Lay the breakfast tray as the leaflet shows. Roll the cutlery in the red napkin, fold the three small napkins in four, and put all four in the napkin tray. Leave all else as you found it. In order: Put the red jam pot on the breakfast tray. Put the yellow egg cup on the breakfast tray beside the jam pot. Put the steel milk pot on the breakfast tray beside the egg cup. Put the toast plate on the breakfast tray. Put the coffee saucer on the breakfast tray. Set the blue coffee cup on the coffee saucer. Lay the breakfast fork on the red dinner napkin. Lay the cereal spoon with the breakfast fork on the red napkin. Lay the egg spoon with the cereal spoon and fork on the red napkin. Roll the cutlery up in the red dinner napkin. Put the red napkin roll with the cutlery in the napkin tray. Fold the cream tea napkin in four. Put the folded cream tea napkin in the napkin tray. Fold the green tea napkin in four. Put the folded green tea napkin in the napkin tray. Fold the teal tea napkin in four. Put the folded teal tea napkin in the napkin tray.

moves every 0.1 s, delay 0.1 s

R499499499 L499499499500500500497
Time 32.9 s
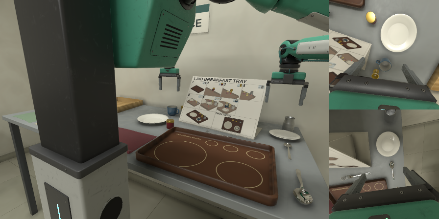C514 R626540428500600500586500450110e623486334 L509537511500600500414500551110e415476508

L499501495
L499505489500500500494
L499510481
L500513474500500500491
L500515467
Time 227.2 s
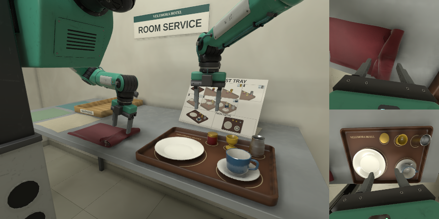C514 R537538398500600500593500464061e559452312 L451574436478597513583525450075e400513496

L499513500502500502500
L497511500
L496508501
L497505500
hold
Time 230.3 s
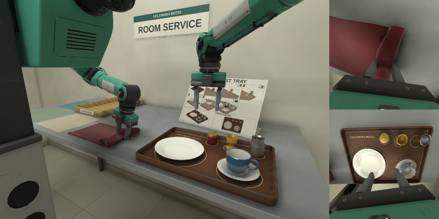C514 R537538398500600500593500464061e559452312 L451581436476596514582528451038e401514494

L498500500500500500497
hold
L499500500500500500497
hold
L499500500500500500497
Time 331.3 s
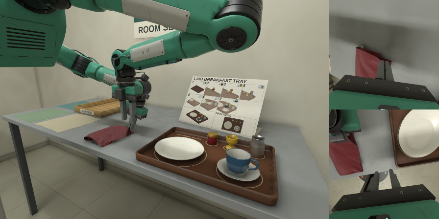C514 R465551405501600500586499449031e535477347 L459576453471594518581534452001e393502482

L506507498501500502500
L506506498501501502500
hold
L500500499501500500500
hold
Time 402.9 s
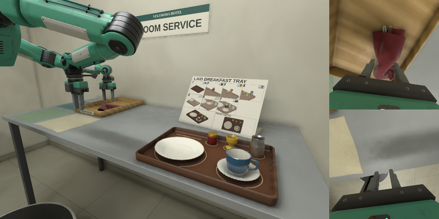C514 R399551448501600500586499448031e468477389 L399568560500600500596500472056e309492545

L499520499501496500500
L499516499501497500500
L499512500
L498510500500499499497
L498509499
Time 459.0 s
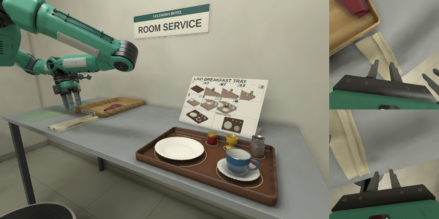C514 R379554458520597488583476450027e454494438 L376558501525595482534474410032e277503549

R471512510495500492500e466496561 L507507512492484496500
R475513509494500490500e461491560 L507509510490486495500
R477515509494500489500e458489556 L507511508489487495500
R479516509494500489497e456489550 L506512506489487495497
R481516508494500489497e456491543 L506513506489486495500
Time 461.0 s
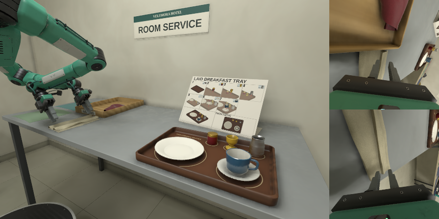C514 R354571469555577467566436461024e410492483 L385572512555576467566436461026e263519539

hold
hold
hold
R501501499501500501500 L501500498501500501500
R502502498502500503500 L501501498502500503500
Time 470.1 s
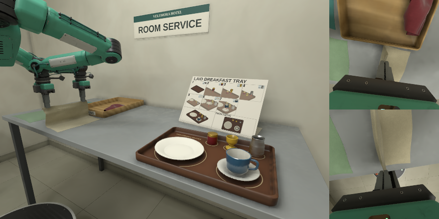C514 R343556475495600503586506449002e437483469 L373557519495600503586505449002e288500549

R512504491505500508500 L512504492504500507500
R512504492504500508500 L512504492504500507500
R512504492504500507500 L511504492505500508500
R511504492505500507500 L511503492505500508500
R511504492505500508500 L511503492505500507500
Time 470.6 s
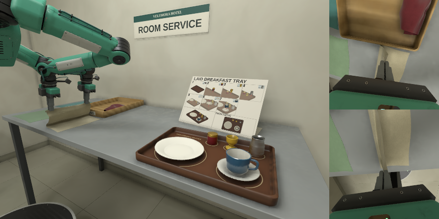C514 R350559471482598511584522450002e450484454 L379559516482598511584522450002e303500544

R511505492505500508500 L511504492504500507500e530490490
R511506493504500508500 L511505492504500508500e532485491
R510508493504500507500 L510507494505500508500e530489488
R509510493505500507500 L509510494505500507500e529491486
R508511494505500508500 L508511494504500507500e528490486
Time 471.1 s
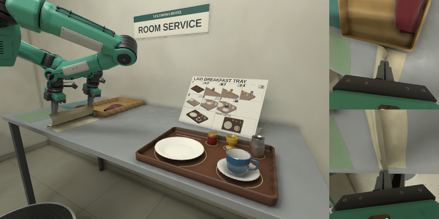C514 R356563467467592520579539453002e459485435 L386564512467592520579538453002e318495538

R508512494505500508500 L508511494504500507500e527494483
R508512494504500508500e510505461 L508512494505500507500
R508511495504500507500e508508459 L507511494505500507500
R507509495504500506500e504507465 L506509495504500506500
R505506496503500504500e503504474 L505506497503500505500
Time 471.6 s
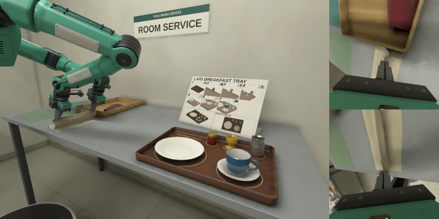C514 R360569464456586526574551456002e464488416 L390569509457586526574551456002e330495527

R502503498502500502500 L501503499
L499501500
hold
hold
hold
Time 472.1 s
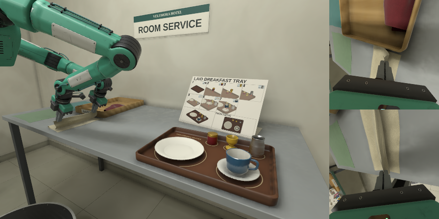C514 R361570464455585528573553457002e464489412 L391570509455585527573553457002e332495525

hold
R498500500
R497500500
hold
R498499500
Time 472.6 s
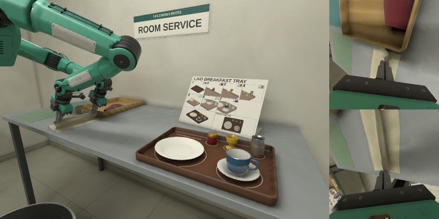C514 R361570464455585528573553457002e464489412 L391570509455585527573553457002e332495525

hold
hold
R501503498501500502500 L502503498
R505507496502500504500e502500483 L505507496
R507509494502500505500e503500477 L507508494
R508508494502500505500e501500478 L507508494
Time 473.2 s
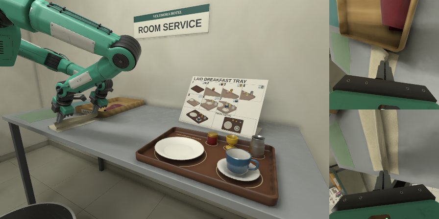C514 R363572463451582529571557458002e464490406 L393573508455585527573553457002e334496522

R507508495503500504500e501499481 L507509494
R506509495503500504500e501499484 L506510496
R506510495503500504500e500500485 L506510496
R506510496503500504500e500500487 L505509496
R506509496502500504500e500499490 L505509495
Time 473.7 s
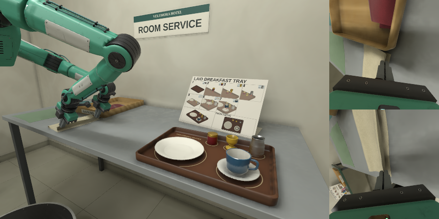C514 R367578461445576533566564461002e464490397 L397578505455585527573553457002e338498515

R505507496502501503500 L505507496
R502504497 L502504498
hold
hold
hold
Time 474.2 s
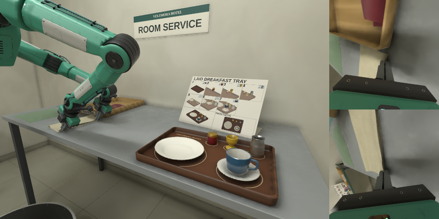C514 R368580460443574535564567462002e464490394 L398581504455585527573553457002e339499512

hold
hold
hold
L498499500
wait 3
R500498499500499500513 L500498499500500500512
R501497499 L501497498
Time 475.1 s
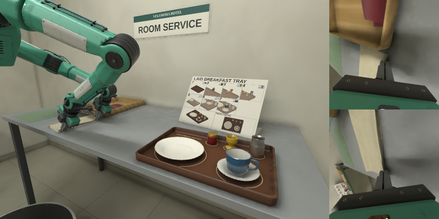C514 R368580460443574535564567462002e464490395 L398581504455585527573553457002e339499512

hold
R499499498
hold
hold
L499499500
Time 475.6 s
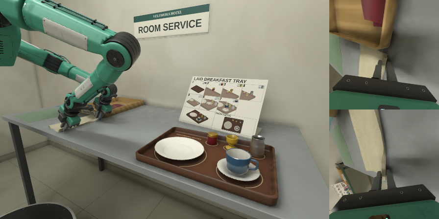C514 R369579459443574534564567462015e465489395 L399580504455585527573553457014e340499512

hold
R499499500 L499498499
R501496498499500498500 L500495498499500498500
R504492496498500497500 L502491498498500496500
R506490495497500496500 L502489498497500495500
R506491495497500495500 L502489497497501495503
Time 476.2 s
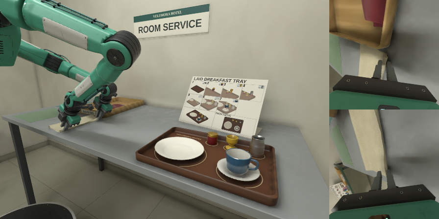C514 R370577458445577533566564461015e466486394 L400578503458587526575549456014e338497515

R506491495497500495500 L500490497497503496503
R508490496497500494503 L497489496496505497500
R512489494496500492500 L493488495494508496503
R515487492495500491504 L490486495493510495507
R519483490493500488500 L488484494492512495500
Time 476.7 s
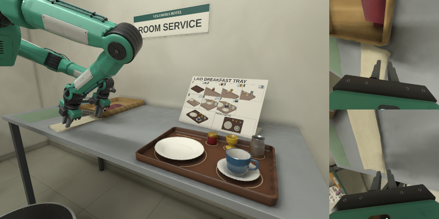C514 R377571455456586527574552456022e467481391 L398572501468592521573538443024e333495524

R523480490492500486503 L488482492492513495505
R526479488491501485500 L487482492491515494500
R527478488491500485504 L487481492491515494504
R527478488491500484500 L487482492491514494500
R528478488491500485500e503482502 L487483491492514494503
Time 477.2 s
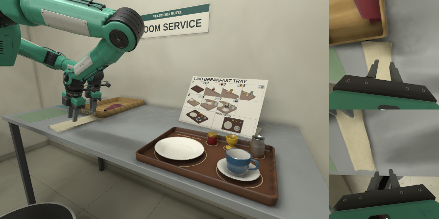C514 R391561449480597513584524450029e470471389 L392563497482598513558521421033e323492536

R533480490492500487500 L486485490493515495500
R538481492494500490503 L485489489494516497500
R543483494496500494500 L484494487495516498500
R546484495498500496500 L482498486497517499504
R545486496498500497500 L482499485498518499500
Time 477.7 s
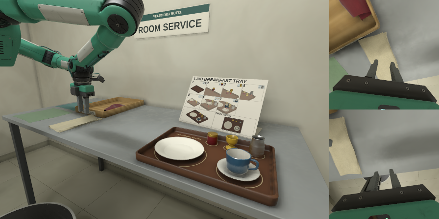C514 R410552445495600503586506449032e469460376 L386558492490599507537510407040e315490542

R540487496498500497500 L482499486498518499500
R534489498499500497500 L482499487497517499500
R528490498499500497503 L482499487497517499504
R521492498 L482499486498517498500
R514495499 L482499485498518498500
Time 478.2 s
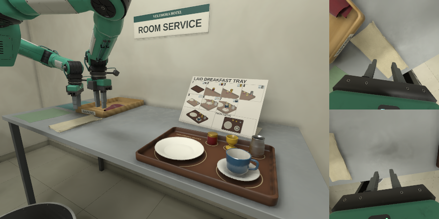C514 R429547443499600501586501449035e465456364 L377558485494600505505506400044e312490545

R506497499 L482500485498518499500
L482499486498517499503
R499499500 L482499486497517499500
L482499486497517499500
L483500486498516499500
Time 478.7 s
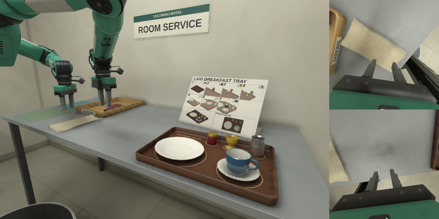C514 R432546443499600500586501449035e465456363 L368558478498600503474502404047e309489547

L484500487498515499503
L487499489498513499500
L489499492499510499500
L492499494499507499500
L494499495499505500500
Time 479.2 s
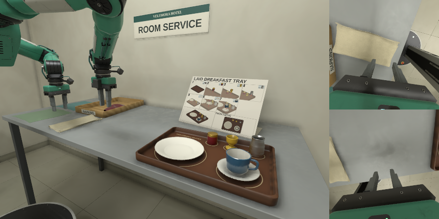C514 R432546443499600500586501449035e465456363 L361558472500600500452500412050e308488547

L496499497500503500500
hold
hold
hold
L498506497
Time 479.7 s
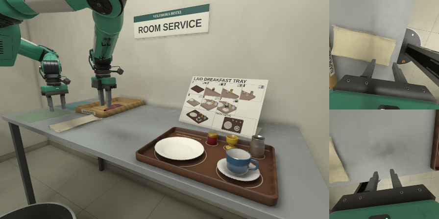C514 R432546443499600500586501449035e465456363 L360558471500600500449500414050e309488547

L496514494500500500497
L495522491
L494525490
L494524490
L495521492500500500497
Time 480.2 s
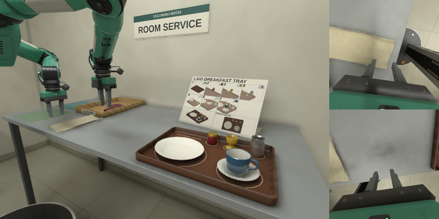C514 R432546443499600500586501449035e465456363 L358569468500600500449500414047e309495544

L496516493
L497512495
L498506497
hold
hold
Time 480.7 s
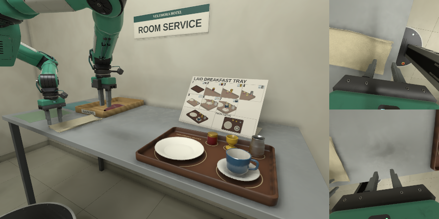C514 R432546443499600500586501449035e465456363 L357575465500600500449500414044e309499542

L498505500
L498511500
L498513500500500499500
L499512500
L499509500
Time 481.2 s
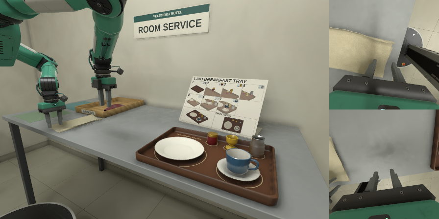C514 R432546443499600500586501449035e465456363 L357580466500600500449500414044e308501541

L499508499
L499507500
L499506500
L499503500
hold
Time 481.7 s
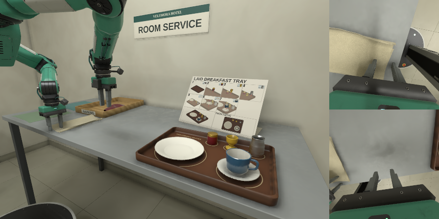C514 R432546443499600500586501449035e465456363 L357583466500600500448500414044e307503540

hold
L499501500499500500494
L500501502499500500488
L500501503
L500501503500500500492
L500501503
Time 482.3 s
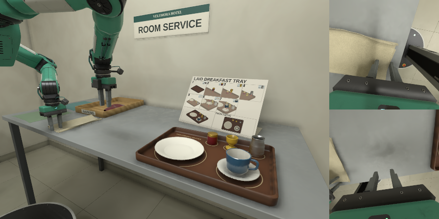C514 R432546443499600500586501449035e465456363 L358583466501600500448500414024e307502540

L500501503500500500494
L501501504
L501501503500500500494
L500501504
L500501503500500500496
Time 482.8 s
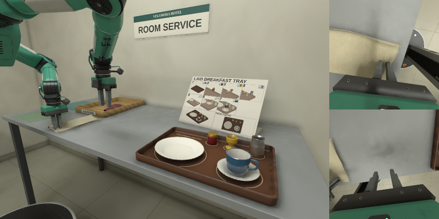C514 R432546443499600500586501449035e465456363 L359583468501600500448500414011e307502541

L501501504
L501501503500499500495
L500501503
L500501503500500500500
hold
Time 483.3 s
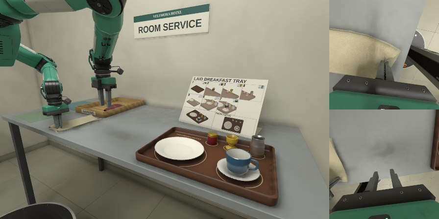C514 R432546443499600500586501449035e465456363 L359583469501600500449500414002e307501541

hold
hold
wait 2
L501496504
L503491508499500501500
L505486510
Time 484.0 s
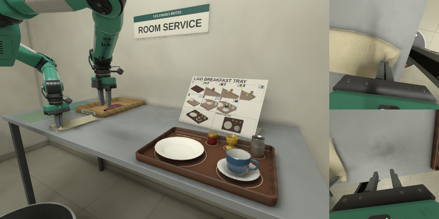C514 R432546443499600500586501449035e465456363 L360581471500600499448499414002e306500542

L505485509
L505485509499500500500
L505486509e501487507
L504487509499500501500
L503489507499500501500
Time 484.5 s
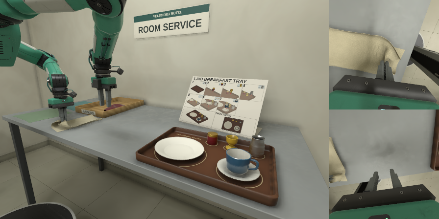C514 R432546443499600500586501449035e465456363 L364574476499600497449497414002e307494546

L502493504
hold
hold
hold
hold
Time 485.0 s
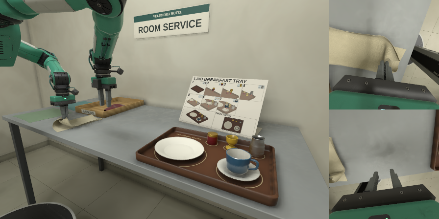C514 R432546443499600500586501449035e465456363 L365572477498600497449496414002e307493546

hold
L498500500
hold
hold
hold
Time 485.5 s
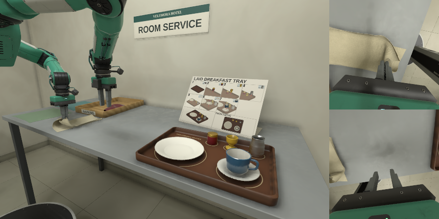C514 R432546443499600500586501449035e465456363 L364573477498600497449496414002e306493546

hold
hold
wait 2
L496503496
L493506491501500499500
L492507488502500499500
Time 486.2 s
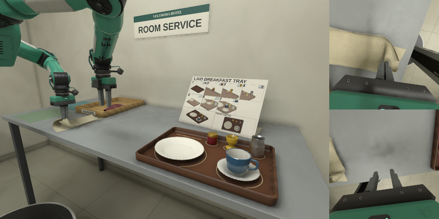C514 R432546443499600500586501449035e465456363 L364574476498600497449496414002e306494546

L492507489502500499500
L492508489501500499500
L492508488501500499500
L492507488
L492508488
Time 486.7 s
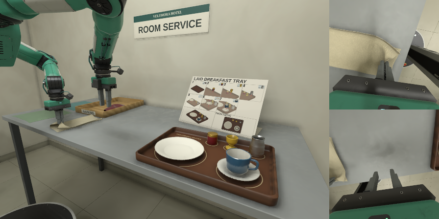C514 R432546443499600500586501449035e465456363 L360578470500600500449500414002e307498543

L493508489
L494506492
L496503495
hold
hold
